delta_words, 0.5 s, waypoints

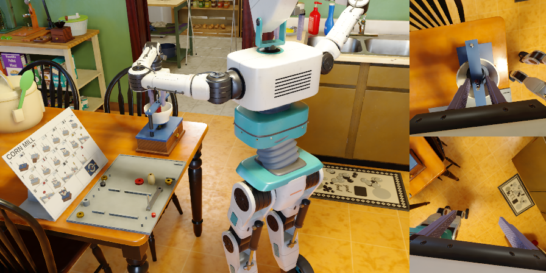R 383 517 1841, 0 100 0, 86 0 51, 128. L -242 755 1684, 0 100 0, 96 0 -28, 46. Base. Camera 1732, -1 49 87, 100 3 0

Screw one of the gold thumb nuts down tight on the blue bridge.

R right 0 L left 4 up 64 near 6 B500500500
